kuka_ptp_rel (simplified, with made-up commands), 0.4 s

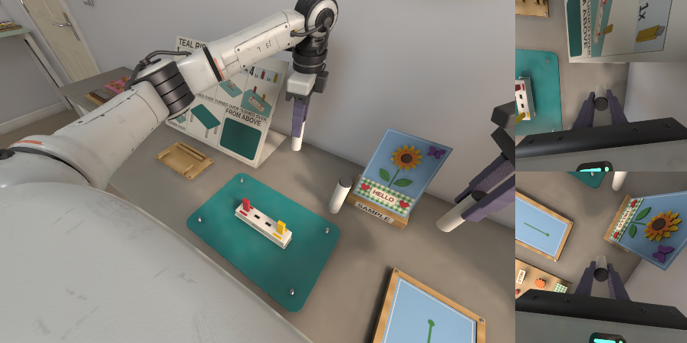R joints 89 23 -77 71 -95 102 -63, 557 -145 120, 0 0 -100, 94 34 0, 27. L joints 83 32 -65 71 -107 104 136, 589 242 121, 8 2 -100, 98 19 9, 27. Torso joints 376. Base. Camera 134 47 461, 55 41 -73, 59 -81 0

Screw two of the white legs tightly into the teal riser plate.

R: PTP_REL {A1 0.21, A2 -2.98, A3 -0.27, A4 5.97, A5 1.43, A6 0.46, A7 -18.12}
R: GRIP(22.3)
L: PTP_REL {A1 0.08, A2 16.08, A3 -3.04, A4 21.57, A5 10.31, A6 0.72, A7 9.72}
L: GRIP(22.3)
SET_torso({t1 -2.0})
